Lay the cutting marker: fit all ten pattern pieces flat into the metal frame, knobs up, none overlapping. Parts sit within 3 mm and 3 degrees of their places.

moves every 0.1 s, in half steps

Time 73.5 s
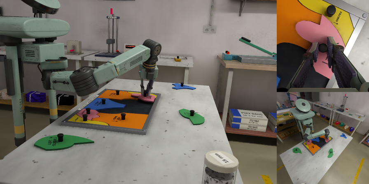C515 R509581562494594532598500521018e444554492

R500506500
R500508500
R502508500
R502508500
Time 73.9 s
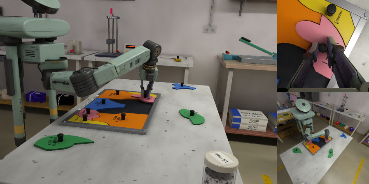C515 R509582562493594532598500521018e444555492

R502506500
R502504500
hold
hold
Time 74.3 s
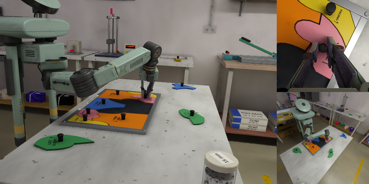C515 R509583562493594532598500521018e444556492

hold
R500500500500500500510
hold
hold
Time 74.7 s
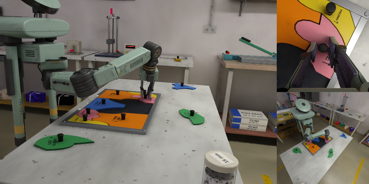C515 R509583562493594532598500521025e444556492

hold
R500496500500500500511
R500490500
R502476502500502500500
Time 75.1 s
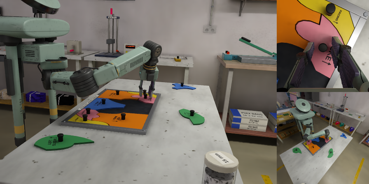C515 R509582562494594532598500521039e444555492

R505460505
R512452519502510500500
R527454539502520500500
R544468559502530500500
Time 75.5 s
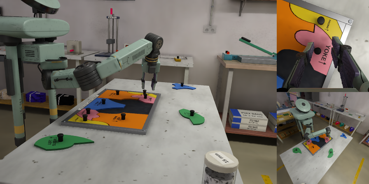C515 R513572567497594533599500510039e447549496

R556484577502538500500
R566496588504544499500
R569500594504546499500
R569502594504548499500
